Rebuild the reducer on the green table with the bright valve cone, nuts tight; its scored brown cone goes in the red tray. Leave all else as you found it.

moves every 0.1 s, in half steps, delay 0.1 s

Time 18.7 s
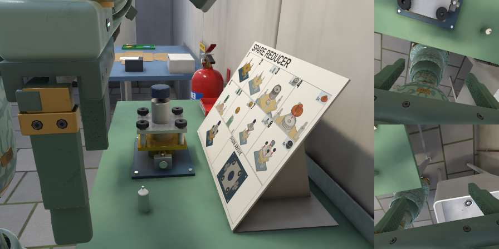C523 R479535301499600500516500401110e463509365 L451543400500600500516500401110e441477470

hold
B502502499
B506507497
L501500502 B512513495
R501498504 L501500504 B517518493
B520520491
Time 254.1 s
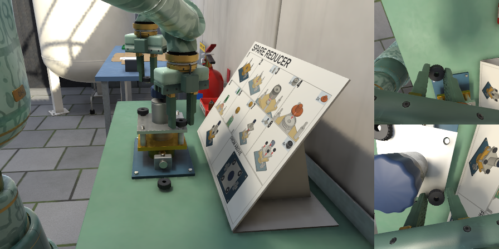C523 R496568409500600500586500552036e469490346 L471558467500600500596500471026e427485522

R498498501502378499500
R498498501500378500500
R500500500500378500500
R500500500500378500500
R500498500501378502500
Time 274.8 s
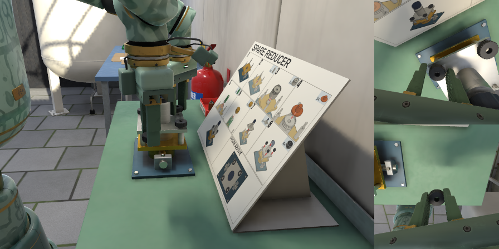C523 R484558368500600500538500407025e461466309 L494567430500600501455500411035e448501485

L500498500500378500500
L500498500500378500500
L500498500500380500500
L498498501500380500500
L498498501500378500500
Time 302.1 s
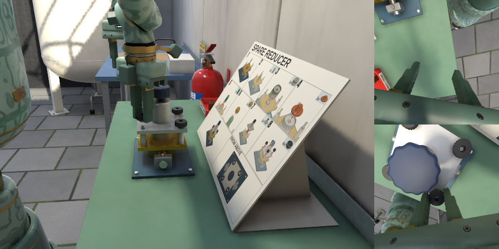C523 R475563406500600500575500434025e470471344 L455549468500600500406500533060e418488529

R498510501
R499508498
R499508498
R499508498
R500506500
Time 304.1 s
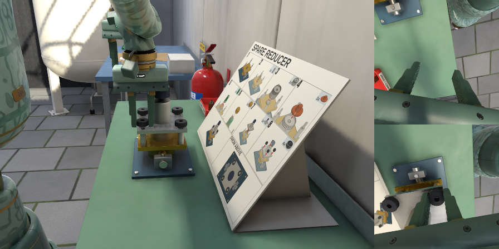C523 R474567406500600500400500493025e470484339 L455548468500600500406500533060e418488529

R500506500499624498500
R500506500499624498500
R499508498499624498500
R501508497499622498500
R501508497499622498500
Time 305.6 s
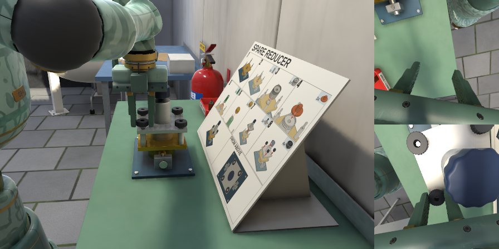C523 R475567407500600500600500507027e464509335 L455549468500600500406500533060e418488529

R498500501
R498498501500492500500
R500498500500450500500
R500498500500406500500
R499498498500384500500
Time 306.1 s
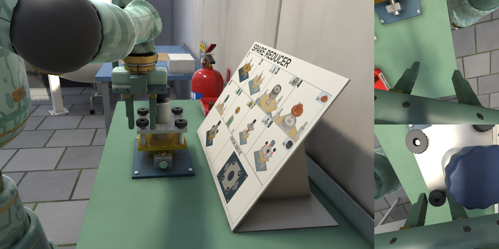C523 R474568407500600500600500507035e464509335 L455548468500600500406500533060e418488529

R500498500501380502500
R500498500501380502500
R500498500500380500500
R500498500500378500500
R500498500501378502500
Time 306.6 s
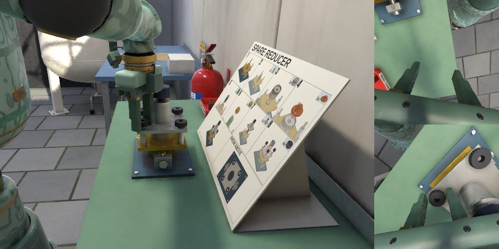C523 R474568406500600500532500595035e467500335 L455549468500600500406500533060e418488529

R500498500501380502500
R500498500500380500500
R500498500500378500500
R500496500501378502500
R500496500501380502500
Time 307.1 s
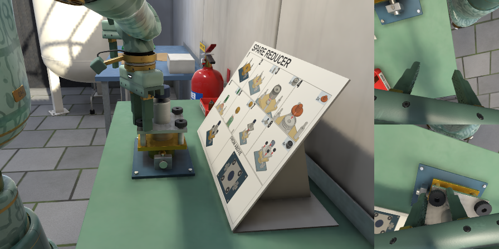C523 R475568406500600500431500572035e469491337 L455549468500600500406500533060e418488529

R500498500500380500500
R498498501500378500500
R498498501501378502500
R500498500501378502500
R500498500500380500500
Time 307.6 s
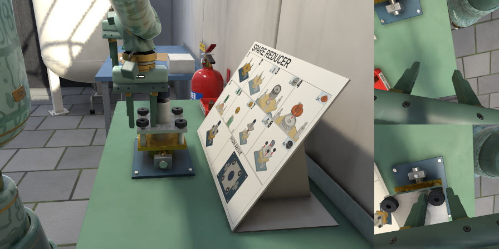C523 R474567407500600500404500472035e470484340 L455549468500600500406500533060e418488529

R500498500500380500500
R500498500501378502500
R500498500501378502500
R500498500500380500500
R497498499500380500500
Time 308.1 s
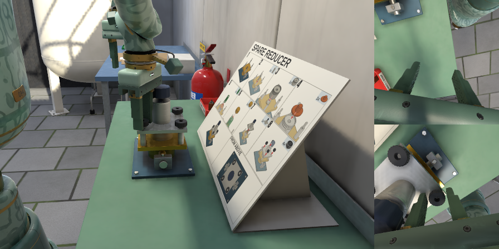C523 R475567407500600500480500402035e470478342 L455549468500600500406500533060e418488529

R497498499500378500500
R500498500500378500500
R500498500498386501500
R500500500498428501500
R500498500500472500500
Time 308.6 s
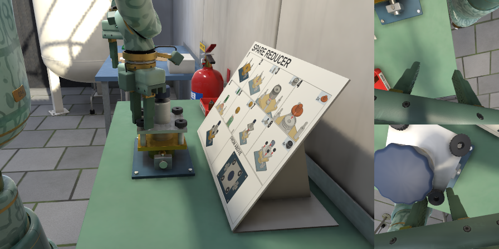C523 R474567406500600500574500433035e470473345 L455549468500600500406500533060e418488529

R500498500
hold
R498500501500500500465
hold
hold
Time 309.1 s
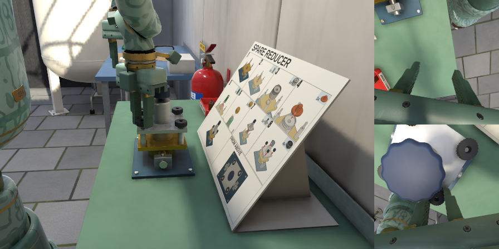C523 R474567407500600500578500437026e470473345 L455549468500600500406500533060e418488529

hold
R499500498500508500500
R499500498500548500500
R499500498500594500500
R499500498500616500500
R499500498500620500500
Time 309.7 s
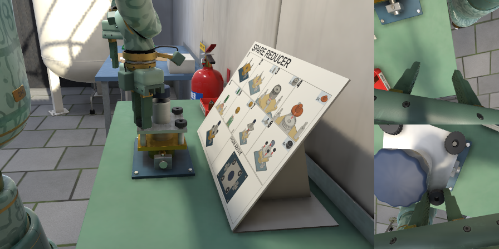C523 R474567407500600500553500415026e470474345 L455549468500600500406500533060e418488529

R499500498499622498500
R500500500499622498500
R500500500500622500500e501526485
R500500500500622500500
R500500500500622500500
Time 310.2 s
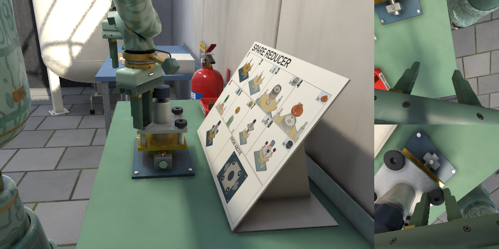C523 R474567406500600500450500414026e470479342 L455549468500600500406500533060e418488529

R500500500500622500500
R500500500499622498500
R500500500499620498500
R500502500499620498500
R500502500499622498500
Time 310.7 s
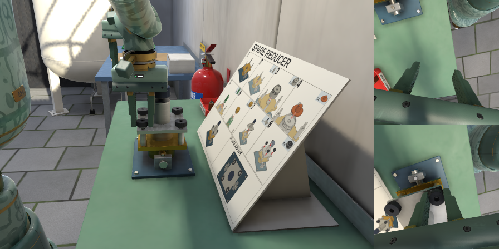C523 R474567406500600500400500505026e470485339 L455548468500600500406500533060e418488529

R500502500499622498500
R500502500499622498500
R500502500499620498500
R499502498499620498500
R499502498499622498500
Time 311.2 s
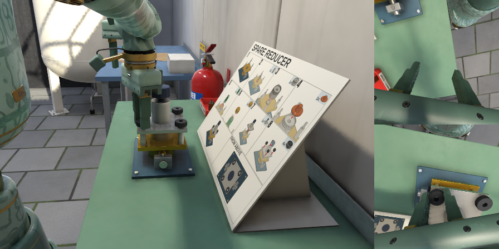C523 R474567407500600500458499591026e469492337 L455549468500600500406500533060e418488529

R499502498497622499500
R499502498497622499500e490540495
R499502498498622501500
R499502496498622501500
R499502496498620501500
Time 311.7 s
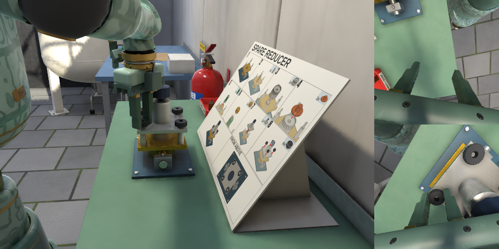C523 R474567407500600500561500579026e467501335 L455548468500600500406500533060e417487529

R499502496498620501500
R499504496498614501510
R499504496498574501509
R497502499500528500500
hold
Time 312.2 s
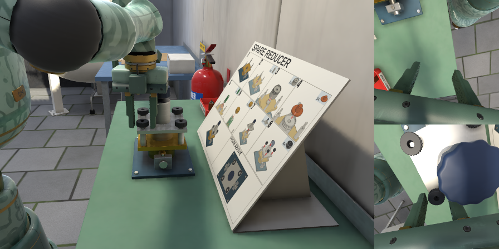C523 R475567406500600500600500498036e464509335 L455549468500600500406500533060e418487529

R498498501500490500500
R498498501500450500500
R500498500500408500500
R500498500500384500500
R500500500501380502500
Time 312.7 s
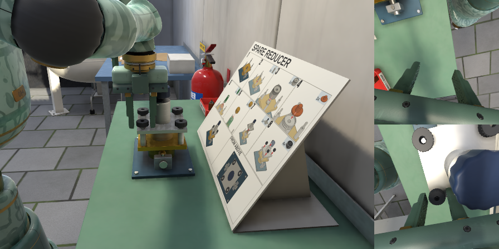C523 R475567406500600500597500526035e465506335 L455549468500600500406500533060e418487529

R498500501501378502500
R500498500500378500500
R500498500500378500500
R500498500501380502500
R500498500501380502500
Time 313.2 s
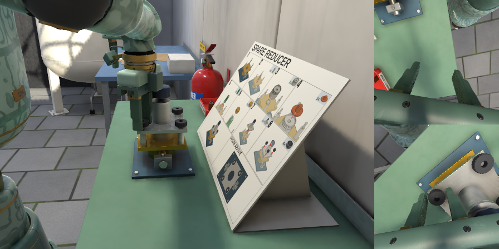C523 R475567407500600500521500598035e468497336 L455549468500600500406500533060e418487529

R500498500500380500500
R500498500500378500500
R500498500501378502500
R500498500501380502500
R498498501501380502500
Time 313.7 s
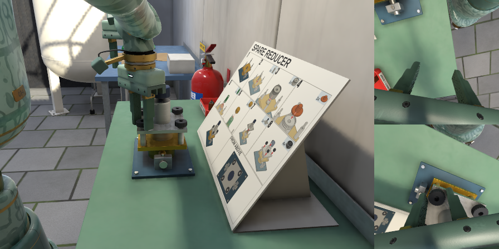C523 R475567407500600500431500572035e470489338 L455549468500600500406500533060e418487529

R498498501500378500500
R499498498500378500500
R500500500501380502500
R500498500501380502500
R500498500500378500500
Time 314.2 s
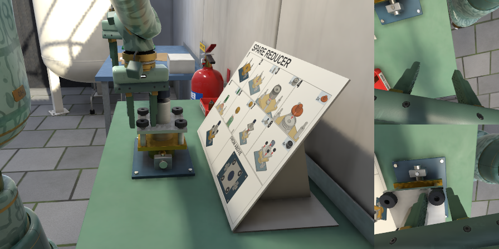C523 R474567406500600500407500462035e470482340 L455549468500600500406500533060e418487529

R500498500500378500500
R498500501500378500500
R500500500501380502500
R499498498498380501500
R500498500500378500500
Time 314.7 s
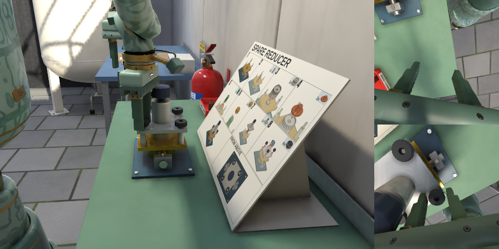C523 R474567406500600500491500400035e470477343 L455549468500600500406500533060e418487529

R498498501500378500500
R500498500500386500500
R499500498498428501500
R500500500500472500500
hold
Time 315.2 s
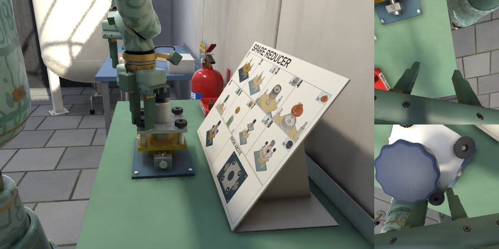C523 R474567406500600500576500435035e470473346 L455549468500600500406500533060e418487529

R498498501500500500500
R497498499500500500465
hold
hold
hold
